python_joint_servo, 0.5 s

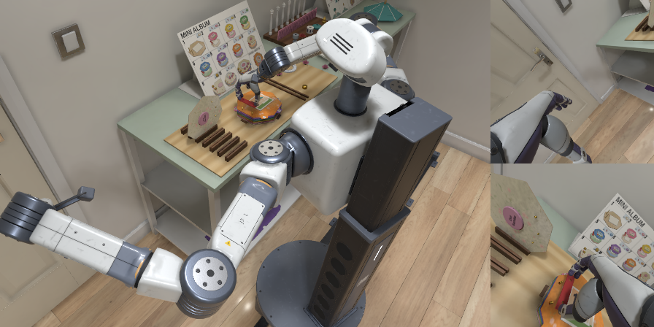R joints 100 34 -102 115 59 -66 73, 530 -46 99, 1 0 -100, 95 30 1, 57, tips 14 9 125, 24 80 125, 6 83 125, -10 42 56, -22 42 51. L joints 84 124 -68 86 114 -77 -37, 229 703 223, 0 0 -100, -100 0 0, 96, tips 15 12 123, 21 -106 124, 4 -106 125, -13 -107 122, -28 -104 102. Torso joints 576. Base. Camera -374 631 925, 55 -41 -72, -58 -81 1
right.servo_j([1.744, 0.599, -1.781, 2.012, 1.026, -1.151, 1.270])
right.gripper.move(0.057)
right.move_thumb(0.014, 0.009, 0.125)
right.move_index(0.024, 0.080, 0.125)
right.move_middle(0.006, 0.083, 0.125)
right.move_ring(-0.010, 0.042, 0.056)
right.move_little(-0.022, 0.042, 0.051)
left.servo_j([1.469, 2.172, -1.186, 1.500, 1.993, -1.352, -0.638])
left.gripper.move(0.096)
left.move_thumb(0.015, 0.012, 0.123)
left.move_index(0.021, -0.106, 0.124)
left.move_middle(0.004, -0.106, 0.125)
left.move_ring(-0.013, -0.107, 0.122)
left.move_little(-0.028, -0.104, 0.102)
torso.move(0.576)
base.move(0.000, 0.000, 0.000)

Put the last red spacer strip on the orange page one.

right.servo_j([1.740, 0.561, -1.776, 2.019, 1.016, -1.203, 1.341])
right.gripper.move(0.043)
right.move_thumb(0.016, 0.025, 0.123)
right.move_index(0.023, 0.073, 0.125)
right.move_middle(0.006, 0.076, 0.124)
